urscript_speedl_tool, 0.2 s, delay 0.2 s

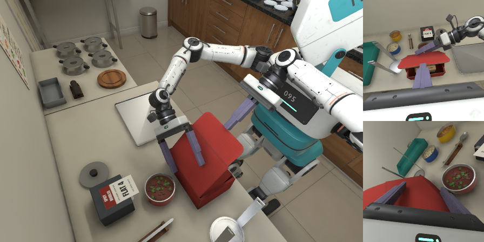R 58 650 360, 41 53 -74, -68 72 14, 118. L 189 518 439, -57 74 -36, -53 -1 85, 0. Base. Camera 778, 5 75 66, 100 -6 0

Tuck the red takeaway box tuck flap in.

speedl(in_tool([-0.008, 0.000, 0.000, 0.02, 0.02, -0.17]), a=5) # right
rq_move(27) # right
speedl(in_tool([-0.122, 0.001, 0.091, 0.02, 0.23, 0.00]), a=5) # left
rq_move(252) # left
set_base([0.000, 0.000, 0.00])
